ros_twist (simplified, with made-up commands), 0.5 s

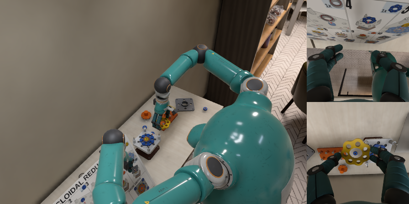R 372 -42 170, 0 1 -100, -1 100 1, 69, tips 0 -49 145, 12 37 147, -12 37 147. L 313 322 219, -1 0 -100, 0 -100 0, 73, tips 0 46 146, 12 -44 147, -12 -45 147. Base. Camera -83 642 1082, 43 -59 -69, -82 -58 -2

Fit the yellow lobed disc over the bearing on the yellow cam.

right_twist: {linear: {x: 0.070, y: 0.147, z: -0.049}, angular: {x: 0.00, y: 0.00, z: -0.03}}
right_gripper: {position: 0.054}
right_thumb: {thumb_x: 0.000, thumb_y: 0.000, thumb_z: 0.000}
right_index: {index_x: 0.000, index_y: 0.000, index_z: 0.000}
right_middle: {middle_x: 0.000, middle_y: 0.000, middle_z: 0.000}
left_twist: {linear: {x: 0.000, y: 0.000, z: 0.000}, angular: {x: 0.00, y: 0.00, z: 0.00}}
left_gripper: {position: 0.073}
left_thumb: {thumb_x: 0.000, thumb_y: 0.000, thumb_z: 0.000}
left_index: {index_x: 0.000, index_y: 0.000, index_z: 0.000}
left_middle: {middle_x: 0.000, middle_y: 0.000, middle_z: 0.000}
cmd_vel: {linear: {x: 0.000, y: 0.000}, angular: {z: 0.000}}
